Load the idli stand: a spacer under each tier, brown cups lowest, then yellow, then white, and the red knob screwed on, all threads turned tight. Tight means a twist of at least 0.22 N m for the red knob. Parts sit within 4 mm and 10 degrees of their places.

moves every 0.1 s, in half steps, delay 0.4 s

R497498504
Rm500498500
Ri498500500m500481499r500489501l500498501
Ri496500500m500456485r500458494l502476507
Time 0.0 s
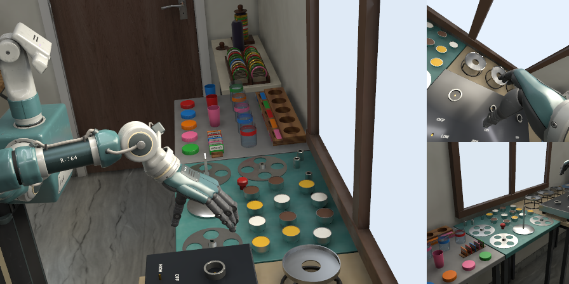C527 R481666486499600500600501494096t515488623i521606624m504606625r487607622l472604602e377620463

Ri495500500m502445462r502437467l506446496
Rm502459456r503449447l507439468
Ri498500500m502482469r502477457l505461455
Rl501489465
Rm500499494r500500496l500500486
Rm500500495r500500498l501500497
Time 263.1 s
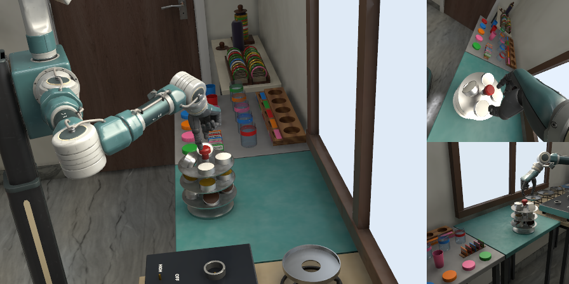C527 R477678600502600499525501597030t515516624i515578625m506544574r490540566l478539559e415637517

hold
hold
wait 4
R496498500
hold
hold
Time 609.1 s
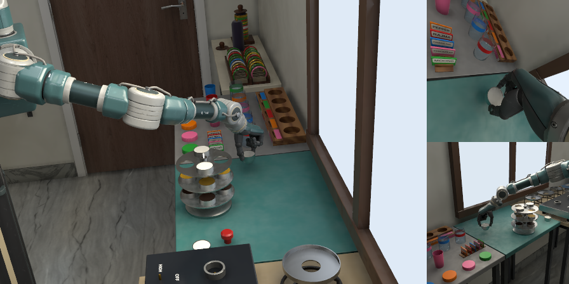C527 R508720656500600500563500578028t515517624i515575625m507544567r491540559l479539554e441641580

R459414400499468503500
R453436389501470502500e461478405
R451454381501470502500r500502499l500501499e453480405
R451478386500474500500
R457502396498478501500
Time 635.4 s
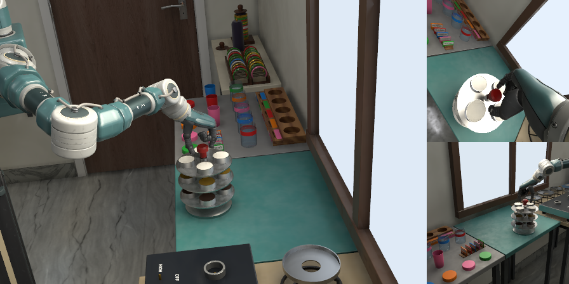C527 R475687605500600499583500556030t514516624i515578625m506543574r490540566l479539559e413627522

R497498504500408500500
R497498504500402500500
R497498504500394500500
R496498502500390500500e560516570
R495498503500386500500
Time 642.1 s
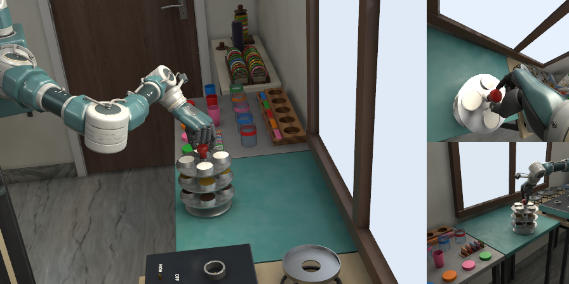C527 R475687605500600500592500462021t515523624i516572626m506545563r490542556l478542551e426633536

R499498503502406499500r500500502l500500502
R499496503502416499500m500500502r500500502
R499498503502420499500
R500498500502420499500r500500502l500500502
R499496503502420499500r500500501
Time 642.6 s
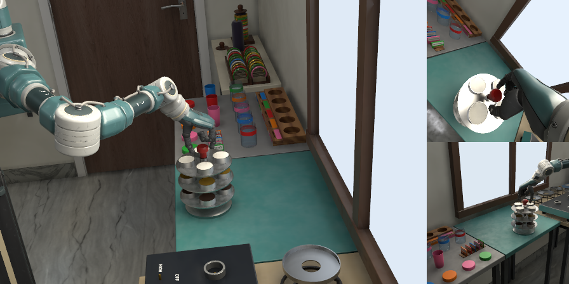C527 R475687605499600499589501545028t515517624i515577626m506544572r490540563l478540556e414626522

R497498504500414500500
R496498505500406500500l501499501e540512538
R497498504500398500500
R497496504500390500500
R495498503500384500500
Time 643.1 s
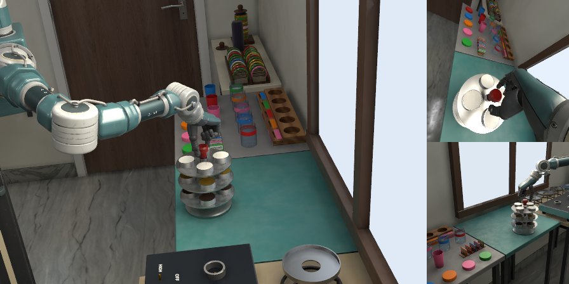C527 R475687605500600500539500592028t515517624i515577626m506544574r490540566l478540559e414625523

R495498503500382500500e565508590
R496498502500390500500t501504500i500495499
R496498502498406501500
R496500500497430499500t500505500i499495500
R497500499497462499500t500504500i500496500
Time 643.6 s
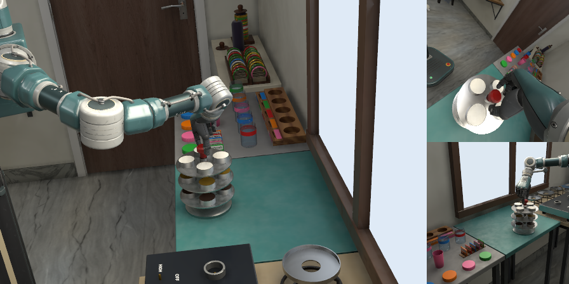C527 R475687605500600500454500589028t515517624i515577626m506544574r490540566l479539560e427629536

R497498499t500503500
Rt500503500i500495500
Rt500504500
Rt500499500i500496500
Rt500503499i500497499l500500499
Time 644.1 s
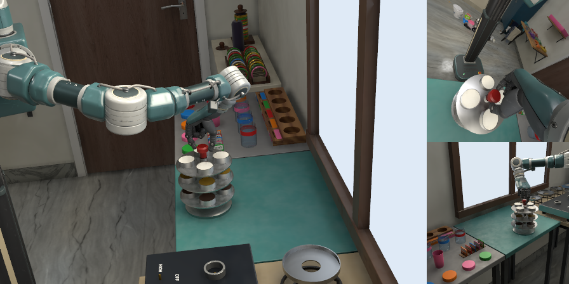C527 R475687606500600501408500538021t515522624i515572625m506544574r490540566l479539560e436630552

Rt501508498i501493498m500500497r500500498l500500498
R498500501500506500500t501512497i501490497r500500497l500500497
R498500501499516498500t501511498m500500497r500500497l501500497
R497498499499532498500i501490498m500500497r500500497
R497498499502546499500m500500497r500500497l501501497
R497500499502564499500m500500497r500500497e475498452
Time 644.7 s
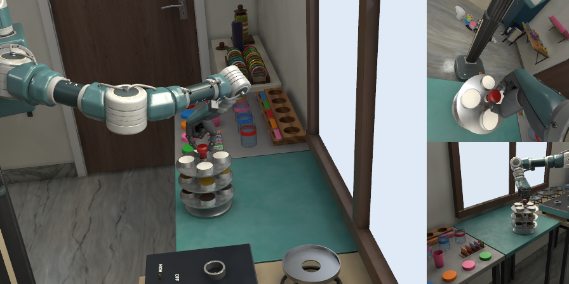C527 R475687605500600500407500538017t515523624i515568625m506544574r490540566l479539559e436630552

R498500501500576500500m500500497r500500497l500500498
R498500501500586500500m500500497r500500497l500500498
R497500499502592499500
R497500499502596499500m500500497r499501498l500501498
R497500499500596500500e446478436
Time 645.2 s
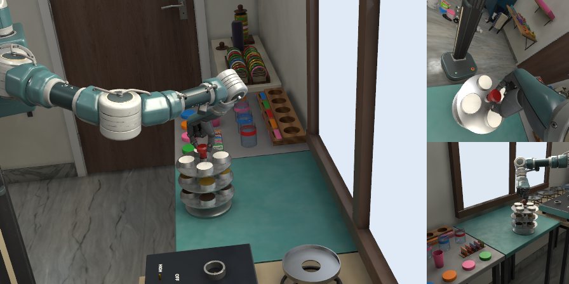C527 R475687605500600500423500564016t514525624i515568625m506544568r491540561l480540555e432630545

R497500499500594500500
R497500499499594498500m500501499r500501499l500501499
R496500500501590497500
R496500500502582499500
R496502500500578500500r500502499l500501500
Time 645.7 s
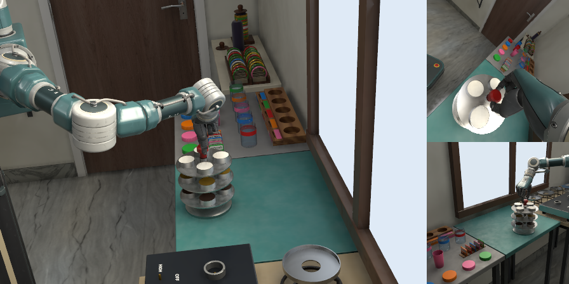C527 R475687605500600500491500600016t514525624i515568625m507544564r490540557l479540552e421627529

R496502502498578501500
R496502502498580501500
R496502500498586501500
R496500500499592498500
R496500502497596499500
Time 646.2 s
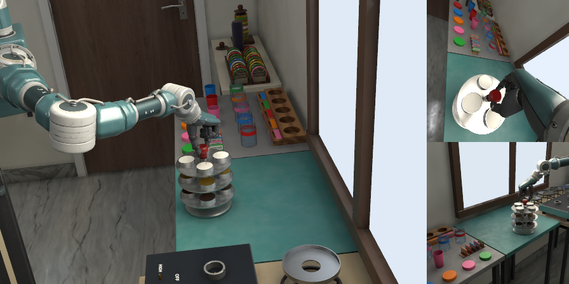C527 R475687605500600500560500580016t514525624i515568625m507545563r490542556l478541551e413624521

R496500502497596499500
R496500502497590499500
R496500502497580499500
R498500501498564501500
R497500499498546501500t503508499i501491498e526510536
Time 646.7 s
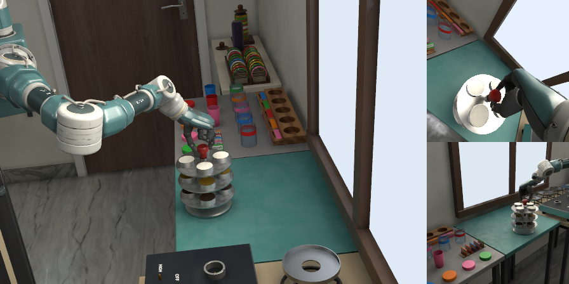C527 R475687605500600501598500518016t514525624i515568625m507545563r490543556l478542551e417627525

R496500500498526501500t501503499i500497499
R496500502498512501500t500500499i500501500
R496500502498504501500t499499500i500501500
R498500501498500501500t500498500i500502500
R498498501497480499500t500497500i500502500
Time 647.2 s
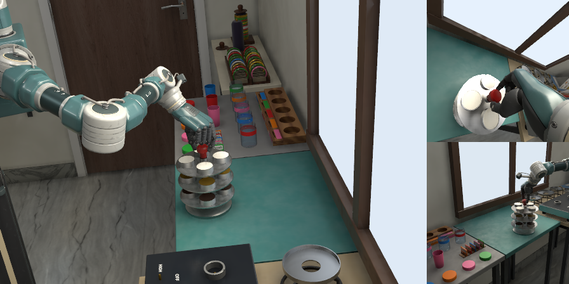C527 R475687605500600501591500458016t514525624i515568625m507545563r490543556l478542551e426632536

R498498501500454500500t500495500i500505500m500500501r500500501l500500501
R497498499500422500500t501495500i500505500m500499505r500500503l501498503
R496500500500400500500t501496501i500504500m500498507r500499503l501497504
R496500500500392500500m500499507r500498506l500499504
R496498502500396500500m500500506r500499504l500500503e453464450
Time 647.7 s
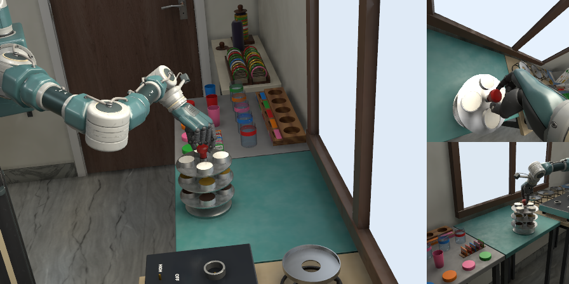C527 R475687605500600500590500457020t514523624i515571625m507545563r490543556l478542551e427632537

R499498503502406499500r500500504l500500503
R501496502502414499500r500500502
R498498501502420499500m500500501r500500502l500500502
R498498501502422499500r500500502
R498498501500422500500r500500502
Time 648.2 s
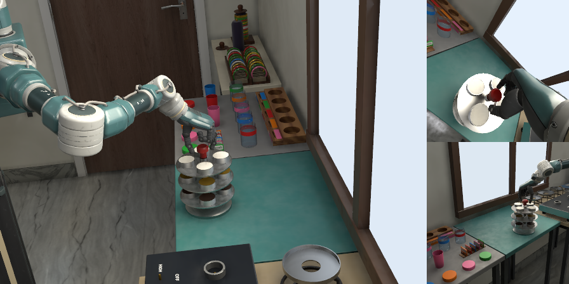C527 R475687605499600499594501533028t514517625i515576625m507543572r490541562l478540556e415626524

R499498503500422500500r500499501l501499501
R497498504500416500500r500499501
R496500502500406500500e541514539
R497496504502396499500
R497496504500388500500
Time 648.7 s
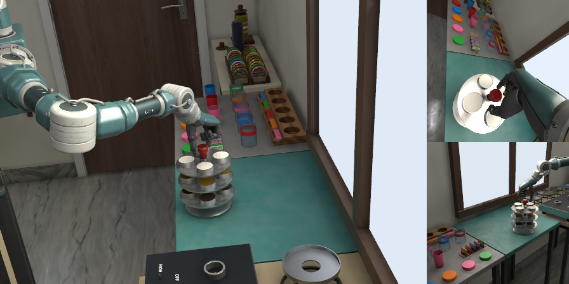C527 R475687605500600499551501586028t514517625i515576625m507543574r490541565l478540559e413624522

R496498505500384500500e565516581
R496498505500382500500
R496498502500388500500t500505500i500496500
R496498500497406499500t500506500i500495500e544498576
R496498500497432499500i500495500
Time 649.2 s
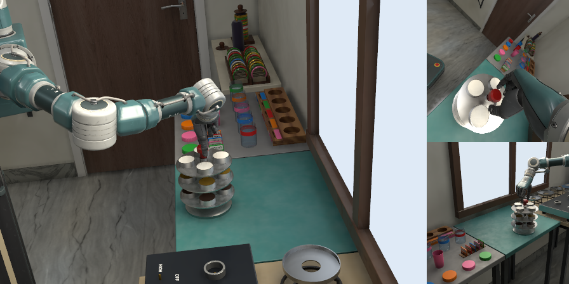C527 R475687605500600500472500596028t514517625i515576625m507543574r490540566l479539560e424628532

R497498499497462499500t500505500i500495500
Rt500505500i500495500
Rt501500500i500495500
Rt501502499i501498499
R496500502t501507498i501493498m500500499r500500498l500500499
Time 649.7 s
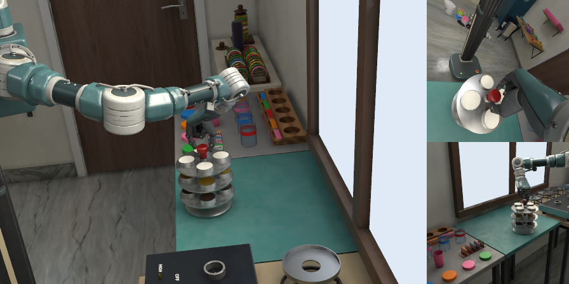C527 R475687606500600501409500542021t515522625i515572625m507543574r490540566l479539560e436628550

Rt501512497i502490497m500500497r500500497l500500497
Rt501512498i501489498l501500497
Rm500500497r500500497
Rm500500497r500500497l501501497
R496500500m500500497
Rm500500497r500500497l500500498
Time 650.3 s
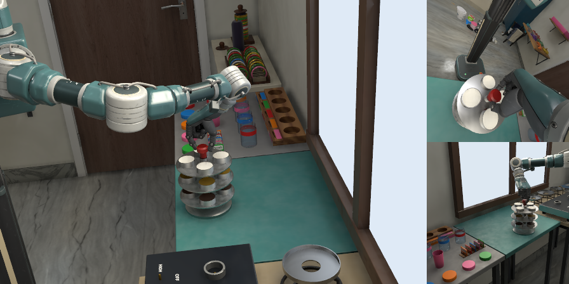C527 R475687605500600500407500536016t515525624i515569625m507543573r490540565l479539558e436629552

Rm500500497r500500497l500500498
hold
Rm500500497r499501498l500501498
hold
R496500500500506500500
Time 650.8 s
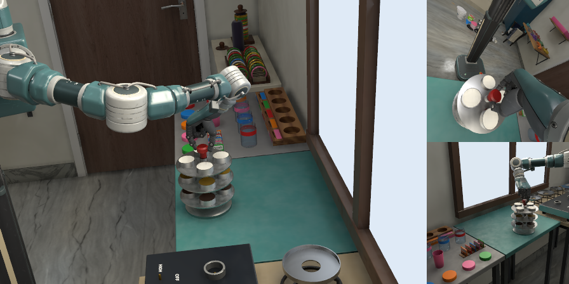C527 R475687605500600500407500536016t515525624i515568625m507543567r491540560l479540554e436629552

R496500502500516500500m500501499r500501499l500501499
R498500501500532500500
R498500501500546500500
R496500500500564500500m500501499r500501499
R496500500500576500500e464496440
R496500500500568500500
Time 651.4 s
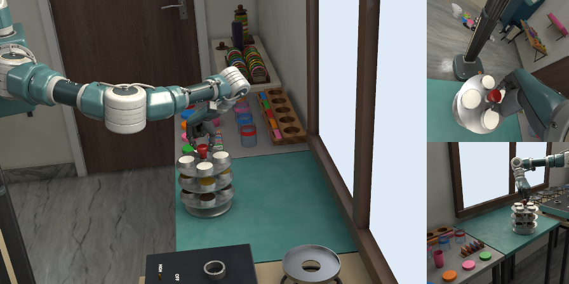C527 R475687605500600500410500543016t514525624i515568625m507544564r490541557l479541551e436629551

R498500501500548500500
R498500501500536500500
R496500502502532499500
R496500502502532499500
R496500502500532500500
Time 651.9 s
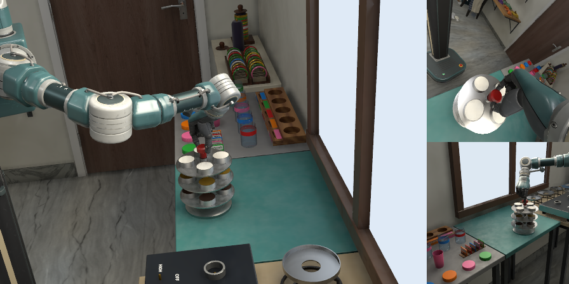C527 R475687605500600500444500583017t513525624i515568625m507545563r490542556l478541551e429628539

R498500501499550498500
R497500499499574498500
R497500499499592498500
R497502499502594499500e456478455
R496500502502574499500
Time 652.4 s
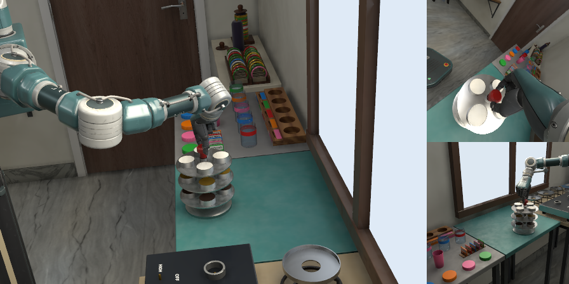C527 R475687605499600500470500595017t513525624i515568625m507545563r490542556l478541551e425628533

R496500502502548499500
R498500501500532500500t504511497r500501499
R498500501500526500500
R496500502500526500500
R496500502500526500500
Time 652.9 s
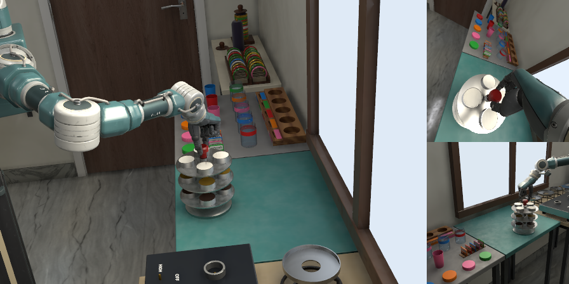C527 R475687605500600500537500593016t513525624i515569625m507545563r490542556l478541551e415624523

R496500500500526500500
R496500500498534501500
R496502500498554501500
R496502502498572501500
R496500502500586500500
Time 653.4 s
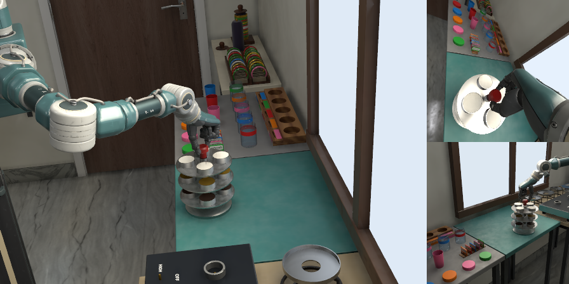C527 R475687605500600500557500582016t515525624i515569625m507545563r490543556l478541551e413623521

R496500502499592498500
R496500502499596498500t502510498
R496500502500596500500
R496500502500590500500
R496500502498580501500
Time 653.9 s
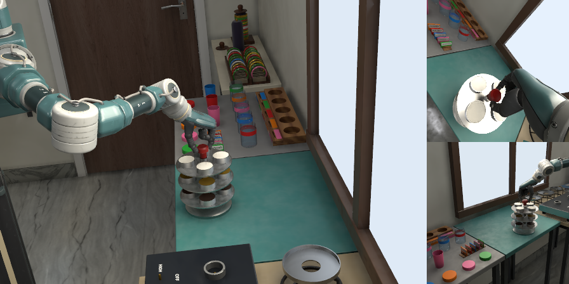C527 R475687605500600500592500540016t515526624i515569625m507545563r490543556l478541551e414624522

R496500502498562501500e538510546
R496500502498544501500t501508498i501492498
R497500499498524501500t500503500i500497500
R497500499498512501500t500499500i500501500
Ri500502500
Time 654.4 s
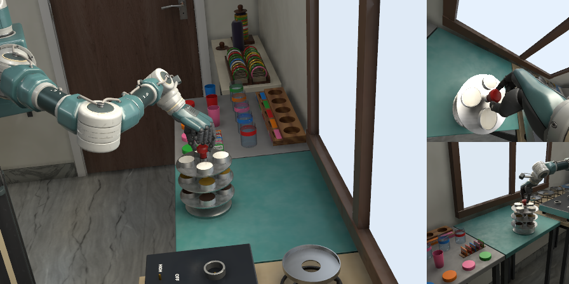C527 R475687605500600501594500467017t515525624i515569625m507545563r490543556l478541551e424630533

R496500502500498500500t501499500i500502500
R496500502500476500500t500498500i500503500
R498498501500450500500t500494500i500505500m500499502r500499501l500499501
R498498501500420500500t500494500i500505500m500499506r500499502l501498503
R496498502500400500500i500504500r500498506l500498505
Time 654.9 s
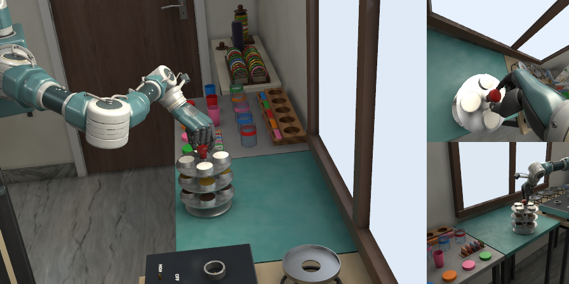C527 R475687605500600500588500453019t515523624i515570625m507545563r490543556l478541551e428631538

R496498502500394500500m500500506r500499504
R496498502502396499500m500500506e453468453
R499498503502404499500r500498503l501500502
R501496502502414499500r500498503
R499498503502420499500m499500501r500499503l501500502
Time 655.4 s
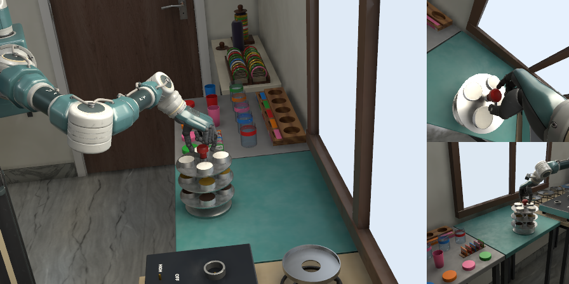C527 R475687605499600499600501509028t515517624i515576625m507544568r490541560l478539555e420628528

R498496501502422499500l500500502
R498498501500424500500m500500501r500501501
R499496503500422500500r500501501l500500502
R497498504500416500500r500501501l500500501
R497498504502406499500r500500501
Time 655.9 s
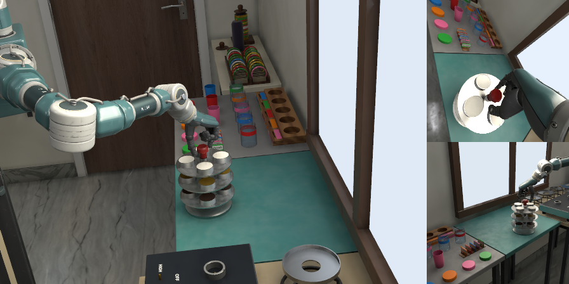C527 R475687605500600499566501576028t515517624i515577625m506544573r490539564l479539558e413623521

R496498505500398500500
R496500505500390500500
R497498504500386500500e565514581
R496498502500384500500
R496496502498390501500t500505500i500495500
